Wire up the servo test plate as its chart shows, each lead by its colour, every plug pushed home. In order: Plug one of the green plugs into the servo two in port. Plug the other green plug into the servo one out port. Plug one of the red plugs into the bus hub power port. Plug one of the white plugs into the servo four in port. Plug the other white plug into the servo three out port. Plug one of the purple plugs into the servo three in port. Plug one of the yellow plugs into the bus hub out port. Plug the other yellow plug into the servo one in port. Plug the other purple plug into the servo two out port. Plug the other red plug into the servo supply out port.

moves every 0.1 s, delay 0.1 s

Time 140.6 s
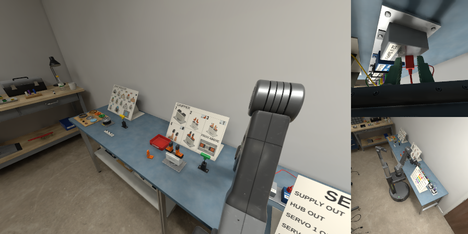C529 R623654358568573492511500599028e564530329

hold
R498493500
R496487500
R495483499
R494480499
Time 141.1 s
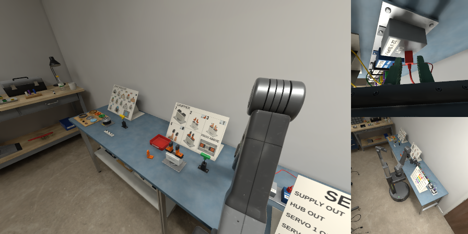C529 R622651358568573492511500599028e562528328

R491468500500500502500
R489457501501500505532
R488452500502500508500
R488453500502499511500
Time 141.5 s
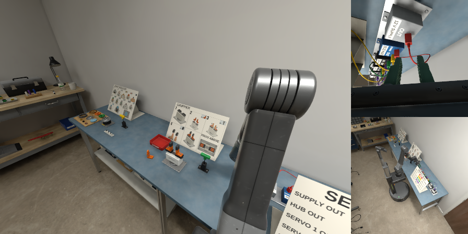C529 R618633358563578494511499599028e551518312

R489453500501499511500
R490455501501500510500
R493466500501500507500
R497478500
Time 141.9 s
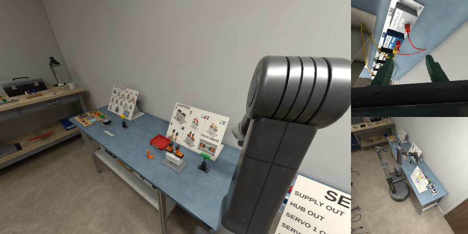C529 R614614359551586497509498600060e543513297

R499490500
hold
R500500499
hold
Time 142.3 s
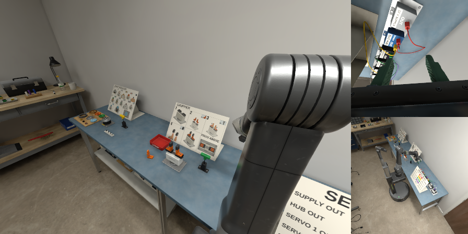C529 R613612359551586496510498600060e543512296

hold
hold
R501500500
hold
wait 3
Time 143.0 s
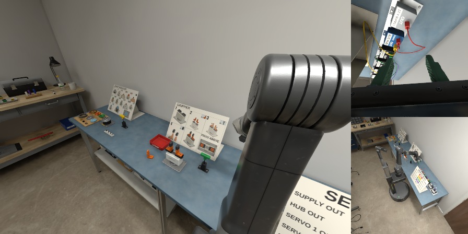C529 R614612359551586496510498600060e543512296

hold
hold
hold
hold
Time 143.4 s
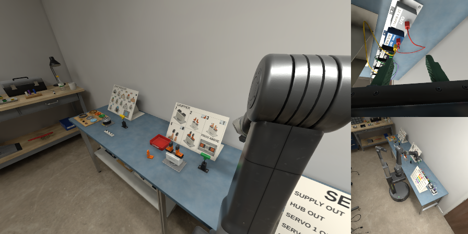C529 R614612359551586496510498600060e543512296

hold
hold
hold
hold
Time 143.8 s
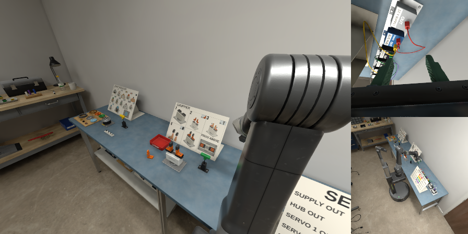C529 R614612359551586496510498600060e543512296

done
